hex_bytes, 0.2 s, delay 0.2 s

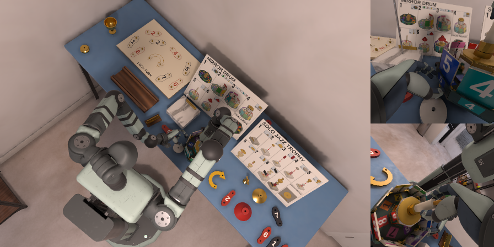R 222 1385 399, -1 100 0, -67 0 -74, 30, tips 13 18 105, 20 60 105, 6 61 105, -8 34 55. L 127 1532 446, 76 57 -30, -37 0 -93, 36, tips 12 -15 105, 20 -63 105, 5 -64 105, -8 -34 55. Base. Camera 1586, 8 94 33, 100 -9 0

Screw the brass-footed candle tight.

8107FD8017FB7F87EB9F680080080080080080080080080080080080080080080080080080089E800800800800800800800800800800800800800800800
